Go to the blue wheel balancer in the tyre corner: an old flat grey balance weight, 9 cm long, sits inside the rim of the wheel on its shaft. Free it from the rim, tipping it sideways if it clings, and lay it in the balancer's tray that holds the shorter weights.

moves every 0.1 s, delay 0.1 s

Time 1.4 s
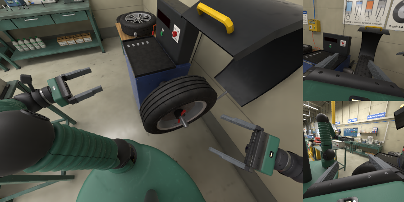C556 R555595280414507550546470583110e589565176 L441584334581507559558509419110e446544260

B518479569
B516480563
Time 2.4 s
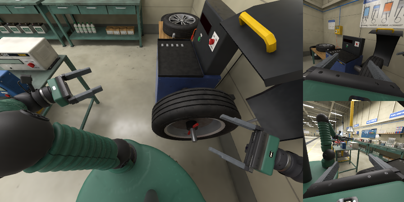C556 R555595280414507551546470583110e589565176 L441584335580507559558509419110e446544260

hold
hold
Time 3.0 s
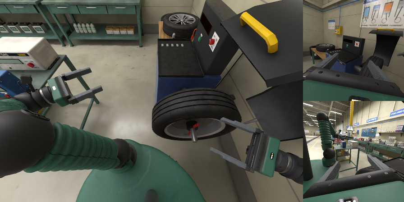C556 R558600278415511551546471584086e589565175 L441584334581507559558509419110e447544260

R524543483491501494460
R524548484491501494462
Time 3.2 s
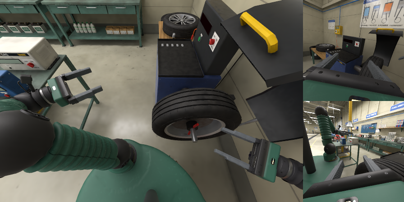C556 R563609274416517551546475585057e590566175 L441584335581507559558509419110e447544260

R522550486491502493500
R520552488491502493500
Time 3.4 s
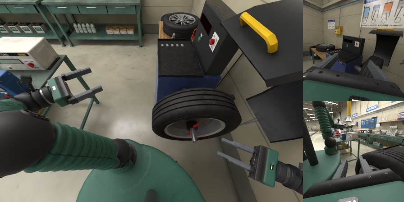C556 R568620271417524551546478586033e592568176 L441584335581507559558509419110e446544260

R518553490491501493500
R516554494491501494500e518514508
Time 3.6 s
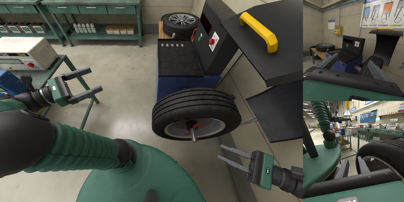C556 R573635268419532549546482587033e595570177 L441584335581507559558509419110e446544260

R514555496492501494500e519517508
R512556498492501494500e519518511
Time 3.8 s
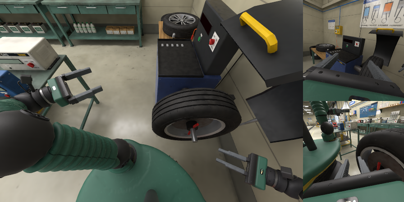C556 R576647268421537548546486588033e600575179 L441584335581507559558509419110e446544260

R510556500492501494500e518518513
R508555502493501494500e518520514
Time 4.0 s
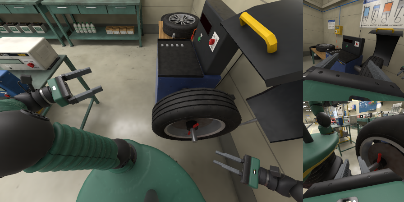C556 R578660268422543546546489588033e604579181 L441584335581507559558509419110e446544260

R506555504494501494500e518521515
R505555507494502494500e518523519
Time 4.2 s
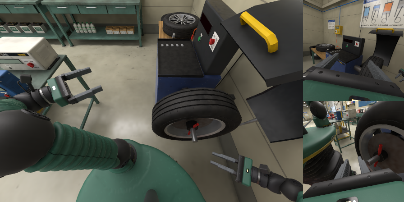C556 R579669269424546545546490588033e609585185 L441584335581507559558509419110e446544260

R503555510494501495500e518526521
R501555512494501495500e517529523
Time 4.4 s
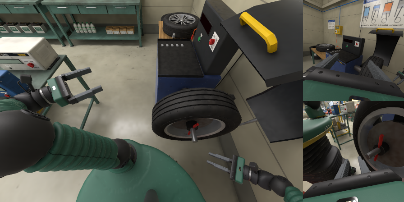C556 R580681271425550544547493588033e613591189 L441584335581507559558509419110e446544260

R500554514495501495500
R499552517495501496500
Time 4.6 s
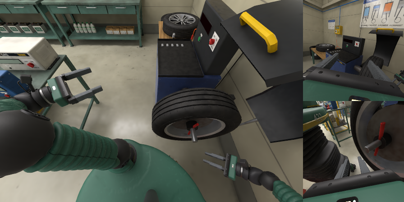C556 R580693274427554542547495588033e616598195 L441584334581507559558509419110e446544260

R497551519495501496500
R496550523496501496500
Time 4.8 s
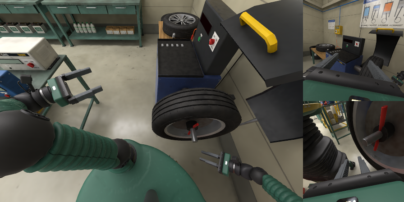C556 R579705278428556540547497588033e619606202 L441584335581507559558509419110e446544260

R495548526497501496500
R494544530497501496500
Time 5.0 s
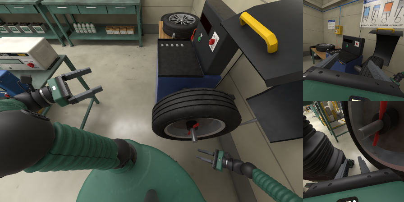C556 R578718285429559539547499588033e620614209 L441584334581507559558509419110e446544260

R494539534497502497500
R495531534
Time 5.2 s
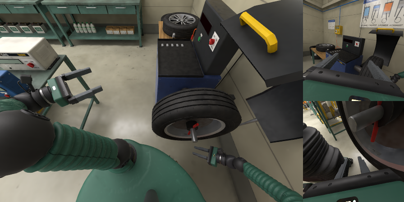C556 R577725291430561538548500588033e619621217 L441584334580507559558509419110e446544260

R496522532499501498500
R497511526e494513520
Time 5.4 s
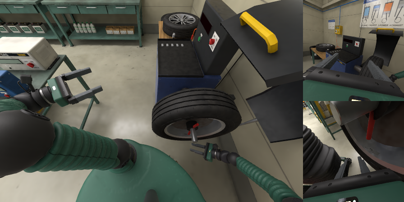C556 R576730298431562538548500588033e618626224 L441584334580507559558509419110e446544260

R498504518e496508512
R499500509500501499500e498502506
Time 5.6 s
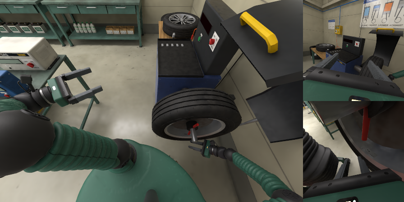C556 R576732302431562538548500588033e617628227 L441584334580507559558509419110e446544260

Re500500501
R500498500
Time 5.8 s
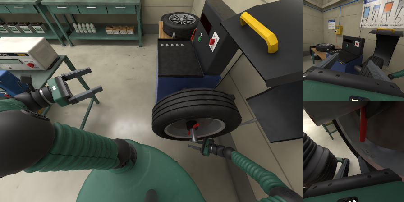C556 R575732303432563538548500587033e617628228 L441584334581507559558509419110e447544260

hold
hold
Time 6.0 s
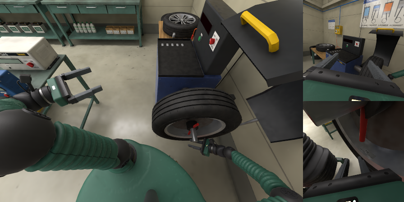C556 R575731303432563538549500587033e617628227 L441584334581507559558509419110e447544260

hold
R499498499
R499497499
hold
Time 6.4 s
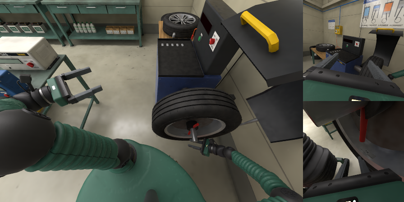C556 R575731303432563538549500587033e617628227 L441584334581507559558509419110e447544260

hold
hold
R498499511500499500500
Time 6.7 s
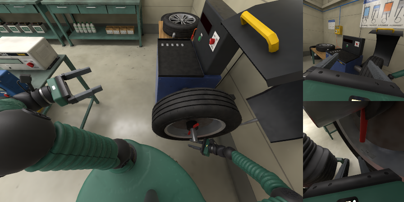C556 R575731303432563538549500587033e617628227 L441584334581507559558509419110e447544260

R495500523500498499500
R493500533
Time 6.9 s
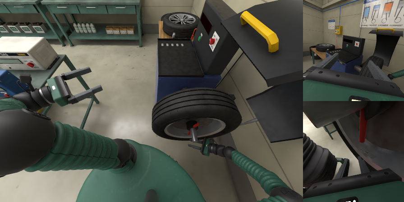C556 R575731306432563537548500588033e615629232 L441584335581507559558509419110e447544260

R493500537
R493502532
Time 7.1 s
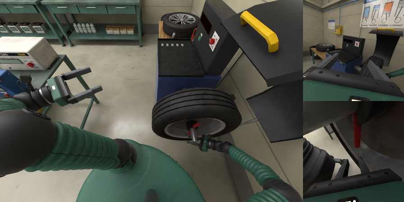C556 R573731314432563536547500588033e612631238 L441584334580507559558509419110e447544260

R494505524
R498506513
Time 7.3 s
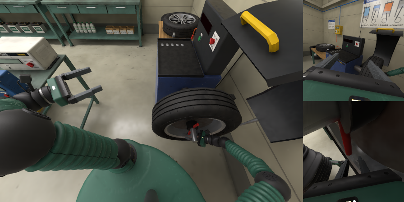C556 R572732320431563536547500588033e610633243 L441584334580507559558509419110e447544260

R499507504
R501507500
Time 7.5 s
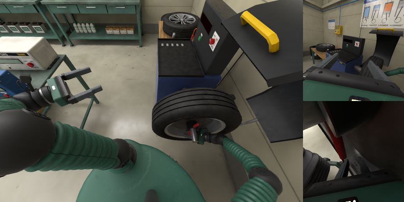C556 R572734322432563536547500588033e609635244 L441584334580507559558509419110e447544260

R500507500
R500506500
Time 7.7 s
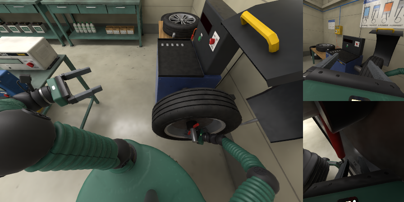C556 R572736322432563537547500588033e608637244 L441584334581507559558509419110e447544260

R500504499
R500502499
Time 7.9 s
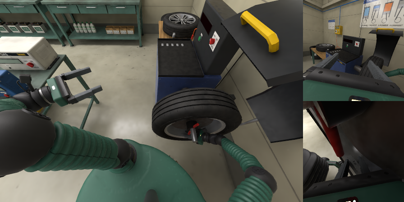C556 R572737323432563537547500588033e608638244 L441584334581507559558509419110e447544260

R500502499
hold
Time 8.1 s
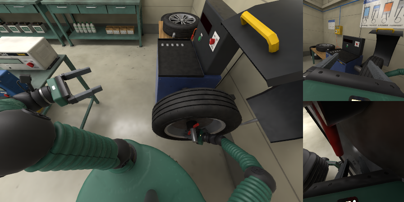C556 R572737323431563537547500588033e608638245 L441584334581507559558509419110e447544260

hold
R500501498500500500466
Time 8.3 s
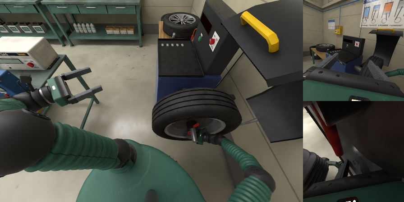C556 R572737323431563537547500588033e608638245 L441584334581507559558509419110e447544260

hold
R500501498500500499500
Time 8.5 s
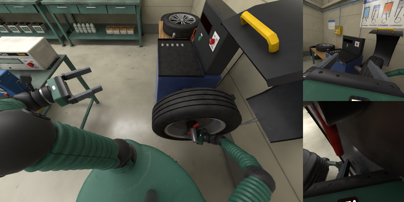C556 R572737322431562537547500588018e608638244 L441584334581507559558509419110e447544260

R500501498
R500501497
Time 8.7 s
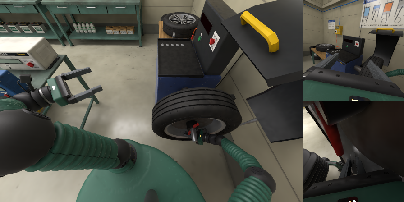C556 R572737322431563537547500588018e608638244 L441584334581507559558509419110e447544260

hold
hold
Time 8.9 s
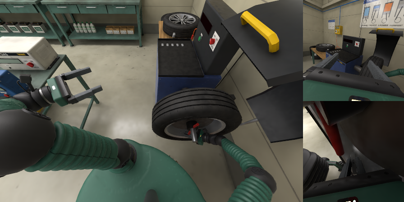C556 R572737322431563537547500588018e608638244 L441584334581507559558509419110e447544260

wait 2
R500499496503500498500
R500497494507500496500
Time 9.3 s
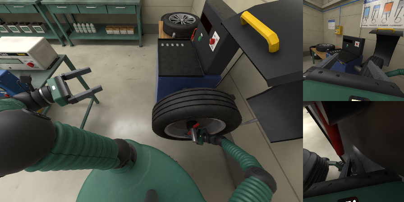C556 R572737322432563537547499588018e609637243 L441584334581507559558509419110e447544260

R500493493508500495500
R501489491508500496500
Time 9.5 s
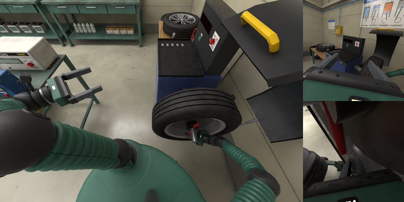C556 R572737320434563541547493588018e611636239 L441584334581507559558509419110e447544260

R502489481505500498500
R503490471
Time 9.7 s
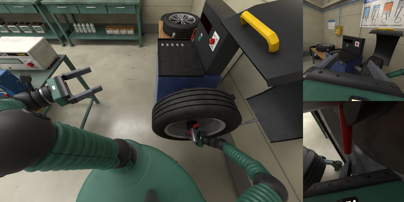C556 R572734317436563544547486587018e614633234 L441584334581507559558509419110e447544260

R505489461
R504485453
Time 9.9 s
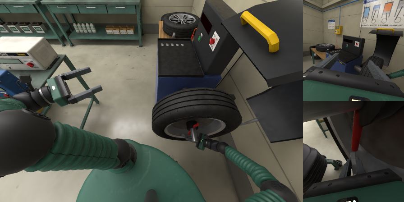C556 R573733311436563545547486587018e617630227 L441584334581507559558509419110e447544260

R502480450
R500474451e508474459
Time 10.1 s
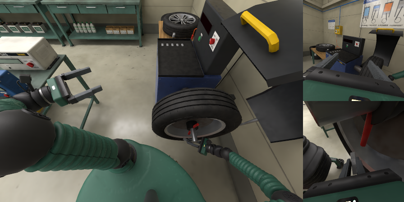C556 R574729301437563545548486587018e619625218 L441584334581507559558509419110e447544260

R496468454499499502500e504469461 Le497498498
R492462460e501463466
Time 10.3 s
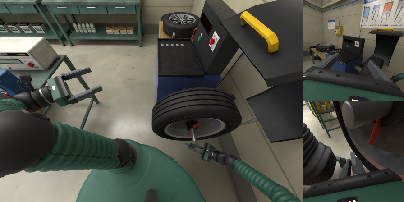C556 R573723289436562545548486587018e620619209 L441585335581507559558509419110e446545259

R488457468498499503500e497460473 Le502501502
R486451476498499504500e493458479
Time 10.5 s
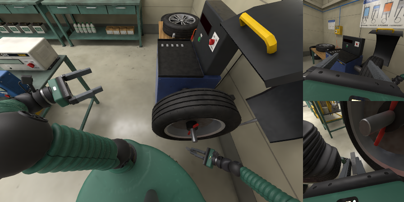C556 R572717283436562545548487587018e620611203 L441585335581507559558509419110e446545259

R483448485498499504500e490458485
R481446492498499504500e488458489
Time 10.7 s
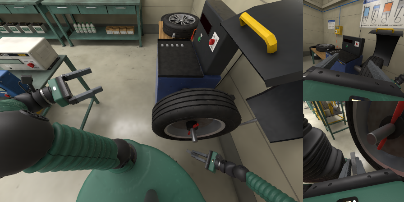C556 R569705279434562544548490587018e617600199 L441584334581507559558509419110e447544260

R480446497498500504500e486460492
R479446501498501504500e484462492
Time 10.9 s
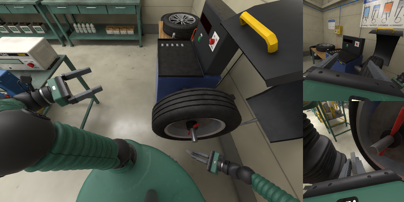C556 R564691277433561542548493587018e614591197 L441584335580507559558509419110e446544260

R478447504499501504500e482464493
R478447506499501504500e480466493
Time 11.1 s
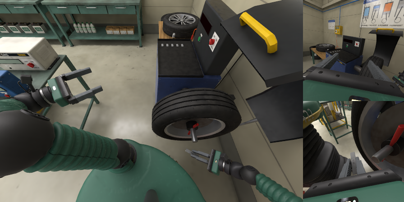C556 R560683278432560542549495587018e610583196 L441584335580507559558509419110e446544260

R478447508499502505500e478468492
R477447509500503504500e476470491
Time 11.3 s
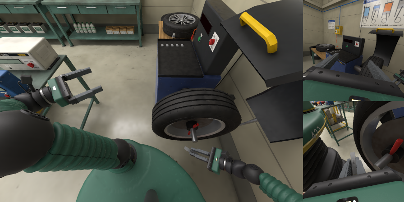C556 R556672279431559542550497587018e605575195 L441584334580507559558509419110e446544260

R477448510501503504500
R476448511501503504500
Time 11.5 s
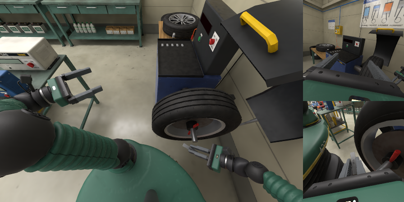C556 R551661281431558543552498585018e599568193 L441584334580507559558509419110e447544260

R475448512501504504500
R475449513501504503500
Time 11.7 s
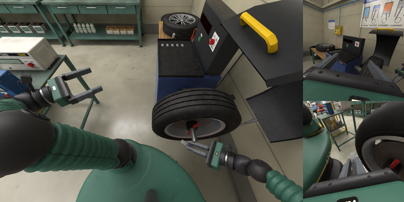C556 R546651283431557545554499584018e592562191 L441584335580507559558509419110e447544260

R474450514501504503500
R473451517502505503500e476486489
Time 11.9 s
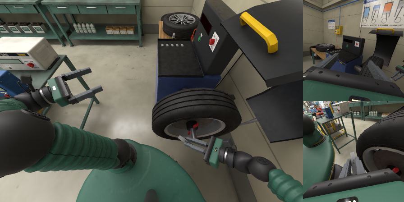C556 R541641286432557547557499582018e585557189 L441584335580507559558509419110e447544260

R473452519502505503500e480490490
R473453520502506503500e481491494
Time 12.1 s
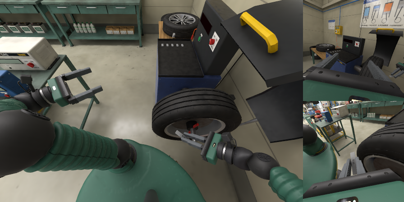C556 R535631290434556550560499580018e580554187 L441584335580507559558509419110e447544260

R474457521501506502500e483491498
R475463520501505502500e486493501
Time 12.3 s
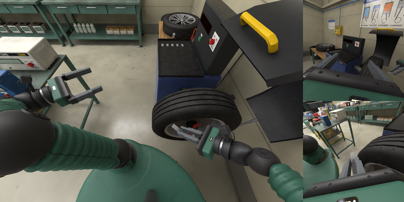C556 R530622294436555553564500577018e575552187 L441584335580507559558509419110e447544260

R480471517502504502500e490495503
R486479513502503501500e493496503
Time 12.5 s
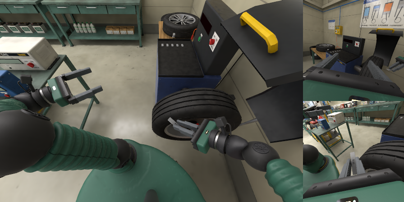C556 R525615298437554556567500575018e573550188 L441584334580507559558509419110e447544260

R493488506501502501500
hold
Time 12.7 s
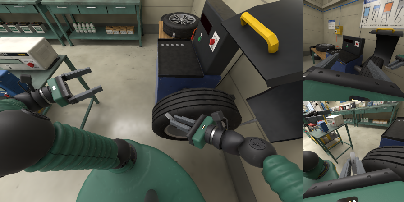C556 R522612301438554558568500573018e572550188 L441584334580507559558509419110e447544260

hold
hold
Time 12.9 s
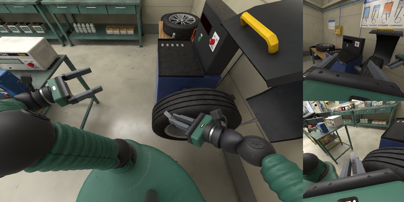C556 R522612301438553558568500573018e572550188 L441584334581507559558509419110e447544260

hold
hold
